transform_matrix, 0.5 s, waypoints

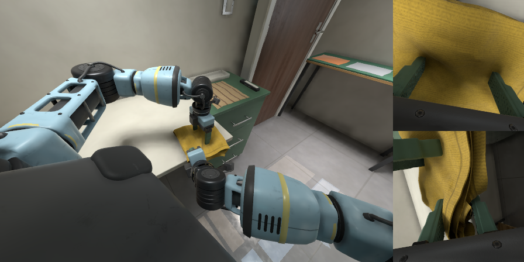R 412 257 16, 46 70 -55, -15 -55 -82, 34. L 511 307 21, -1 -2 -100, -31 -95 2, 90. Base. Head 42 45. Camera 203 54 438, 52 47 -71, 67 -74 0
right matrix: 0.873 -0.151 0.464 0.412 -0.464 -0.549 0.695 0.257 0.150 -0.822 -0.549 0.016; gripper: 0.034
left matrix: 0.951 -0.310 -0.010 0.511 -0.311 -0.950 -0.018 0.307 -0.004 0.020 -1.000 0.021; gripper: 0.090
base: 0.000 0.000 0.000
head: 0.734 0.786

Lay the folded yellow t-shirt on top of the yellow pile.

right matrix: 0.872 -0.151 0.465 0.412 -0.465 -0.548 0.695 0.257 0.150 -0.823 -0.549 0.016; gripper: 0.023
left matrix: 0.952 -0.305 -0.008 0.510 -0.305 -0.952 -0.018 0.306 -0.002 0.019 -1.000 0.019
base: 0.001 -0.001 0.000
